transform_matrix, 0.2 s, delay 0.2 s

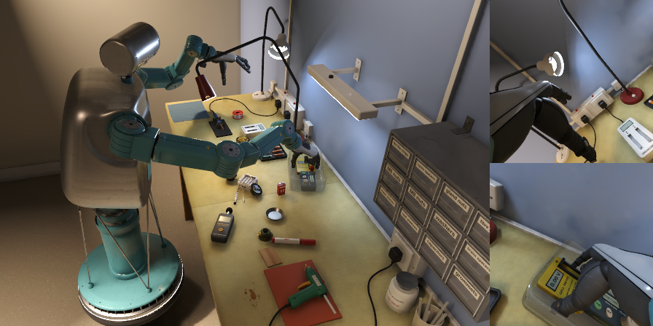R 751 -139 18, 6 17 -98, 95 -31 0, 53, tips 15 0 124, 15 93 125, 6 44 65. L 572 249 254, 39 0 -92, -92 0 -39, 96, tips 15 12 123, 21 -106 124, 4 -106 125. Camera 177 -1290 910, 22 79 -57, 96 -27 0
right matrix: 0.301 0.952 0.055 0.751 0.937 -0.306 0.170 -0.139 0.178 0.001 -0.984 0.018; gripper: 0.053; thumb: 0.015 0.000 0.124; index: 0.015 0.093 0.125; middle: 0.006 0.044 0.065
left matrix: -0.004 -0.922 0.387 0.572 -1.000 0.003 -0.002 0.249 0.001 -0.387 -0.922 0.254; gripper: 0.096; thumb: 0.015 0.012 0.123; index: 0.021 -0.106 0.124; middle: 0.004 -0.106 0.125

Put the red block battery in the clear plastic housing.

right matrix: 0.293 0.955 0.053 0.751 0.939 -0.298 0.170 -0.140 0.178 0.000 -0.984 0.056; gripper: 0.052; thumb: 0.015 0.003 0.124; index: 0.015 0.091 0.125; middle: 0.006 0.043 0.073
